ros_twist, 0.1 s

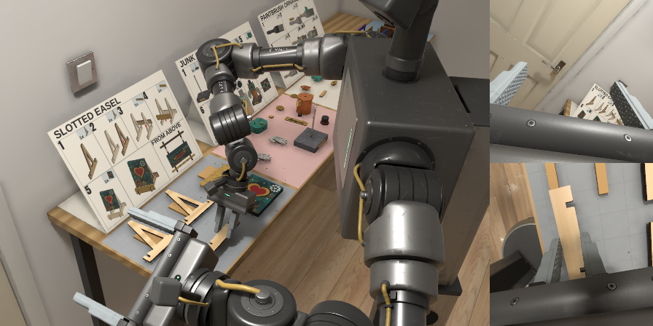R 383 -21 904, 15 31 -94, 90 -43 0, 25. L 462 457 1326, 90 -42 -7, -35 -83 43, 110. Base. Camera 276 853 1791, 6 -79 -61, -100 -9 3

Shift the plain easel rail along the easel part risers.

right_twist: {linear: {x: 0.072, y: 0.192, z: 0.021}, angular: {x: 0.00, y: 0.00, z: 0.00}}
right_gripper: {position: 0.000}
left_twist: {linear: {x: 0.000, y: 0.000, z: 0.000}, angular: {x: 0.00, y: 0.00, z: 0.00}}
left_gripper: {position: 0.110}
cmd_vel: {linear: {x: 0.000, y: 0.000}, angular: {z: 0.00}}
